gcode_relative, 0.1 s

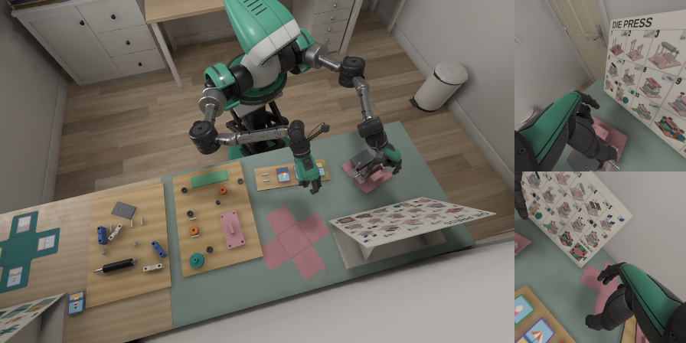R 613 -133 173, 0 0 -100, 99 -13 0, 69, tips 15 5 124, 24 89 125, 6 89 126, -10 40 66, -22 39 59. L 734 123 169, 19 -15 -97, -60 -80 0, 57, tips 15 2 124, 15 -96 125, 6 -43 74, -10 -40 66, -21 -39 60. Base. Camera 840 -465 1021, -38 20 -90, 53 85 -4

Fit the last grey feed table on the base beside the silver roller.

T1 G91 G1 X0.0 Y0.0 Z0.0 A0.0 B0.0 C0.0 S69.0
T2 G91 G1 X0.0 Y0.0 Z0.0 A0.0 B0.0 C0.0 S56.7
M100 (base) 0.0 -22.1 -2.7
